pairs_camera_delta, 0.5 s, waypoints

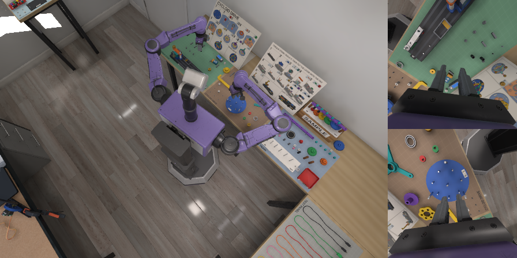R 274 -221 1364, 3 31 95, -93 37 -9, 21. L 48 -591 1482, 3 31 95, 23 -93 30, 31. Base. Camera 1374, -4 -31 -95

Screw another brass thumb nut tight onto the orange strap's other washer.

R: position x=+0 y=+0 z=+0 | L: position x=-1 y=+0 z=+0 rotation rx=+0.0 ry=+0.1 rz=+0.1 | base forward=-47 left=+5 turn_left=-12.3
